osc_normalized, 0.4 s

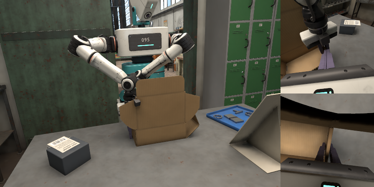R 469 -165 15, -1 0 -100, -2 -100 0, 19. L 417 -157 97, 72 -37 -60, -44 -90 1, 0. Base. Camera 1277 -293 460, -94 20 -28, 23 97 -6

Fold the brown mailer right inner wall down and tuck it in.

[-0.003, 0.001, 0.019, 0.000, 0.000, 0.007, 0.80, 0.000, 0.000, -0.006, 0.000, 0.000, 0.000, 0.92, 0.000, 0.000, 0.000]
